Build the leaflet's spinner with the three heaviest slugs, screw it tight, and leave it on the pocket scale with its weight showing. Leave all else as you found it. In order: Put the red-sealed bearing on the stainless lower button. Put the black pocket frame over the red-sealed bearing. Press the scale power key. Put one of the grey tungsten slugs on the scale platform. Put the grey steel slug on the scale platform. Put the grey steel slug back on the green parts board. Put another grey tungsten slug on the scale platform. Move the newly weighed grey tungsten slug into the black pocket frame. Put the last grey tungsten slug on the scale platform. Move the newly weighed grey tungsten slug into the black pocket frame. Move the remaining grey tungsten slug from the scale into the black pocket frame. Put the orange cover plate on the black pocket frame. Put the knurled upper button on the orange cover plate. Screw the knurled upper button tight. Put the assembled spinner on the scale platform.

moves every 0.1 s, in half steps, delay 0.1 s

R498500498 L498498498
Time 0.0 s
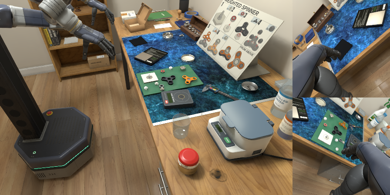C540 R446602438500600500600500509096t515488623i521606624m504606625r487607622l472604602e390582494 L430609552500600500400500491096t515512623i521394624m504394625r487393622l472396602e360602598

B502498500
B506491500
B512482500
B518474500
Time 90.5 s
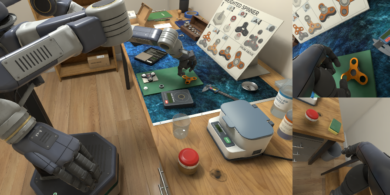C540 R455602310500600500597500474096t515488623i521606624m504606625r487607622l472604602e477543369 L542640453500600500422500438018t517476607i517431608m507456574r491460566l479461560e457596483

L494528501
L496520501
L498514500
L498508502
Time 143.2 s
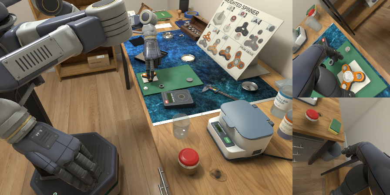C540 R455602310500600500597500474096t515488623i521606624m504606625r487607622l472604602e477543369 L498635457500600500490500600074t515496625i523408626m506405625r490460566l479461560e433610510

L497504492500494500500t500497500i500499500m500501500
L499502494500492500500t500489500i500503500m500503500r500500499l500500499
L499504494500494500500t500498500i500503500m500503500r500500501l501500500
L497510496500496498500i500502500l501500500
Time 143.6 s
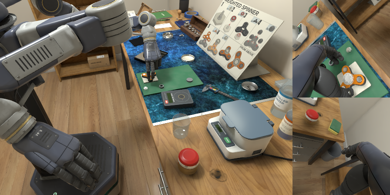C540 R455602310500600500597500474096t515488623i521606624m504606625r487607622l472604602e477543369 L498636455499600500485500599061t515488625i523411626m506412625r490460565l479461559e432612509

L498518500i500503500r500500501
L498520502500500500500t500494500i500501500m500502500r500500499
L498518500t500501500m500501500r500500499
L498512500t500496500i500501500m500503500
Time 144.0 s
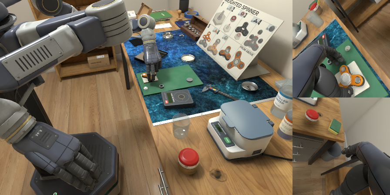C540 R455602310500600500597500474096t515488623i521606624m504606625r487607622l472604602e477543369 L498640455500600500484500599057t515487625i523414626m506416625r490460566l479461559e430613508

L498508500t500504500m500499500
Lm500499500
hold
Lt500497500i500502500m500505500
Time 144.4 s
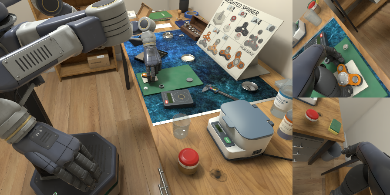C540 R455602310500600500597500474096t515488623i521606624m504606625r487607622l472604602e477543369 L498642455500600500484500599060t515490625i523415626m506416625r490460566l479461559e430614508

Li500503500
Li500504500m500505500
Lt500497500i500504500m500505500
Lt500496500i500504500m501500500
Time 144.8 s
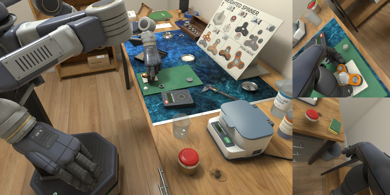C540 R455602310500600500597500474096t515488623i521606624m504606625r487607622l472604602e477543369 L498642455500600500484500599053t515487625i523419626m506420625r490460566l479461559e430614508

Lt500501500i500505500
Li500505500m500499500
Lt500497499i500502499m499503499
Lt501486498i500504499m499507499r500499498l500500498
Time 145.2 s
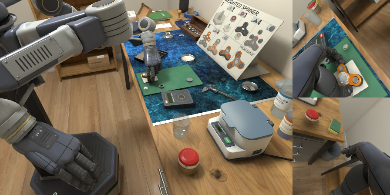C540 R455602310500600500597500474096t515488623i521606624m504606625r487607622l472604602e477543369 L498642455500600500484500599052t515488625i524423626m507420626r490460566l479461559e430614508

Lt501478496i499509498m500511497r500500497
Lt501477496i499512498m500511497r500500497l500500497
Lt501477496i499513498m500513497r500500497
Lr500500497l501500498
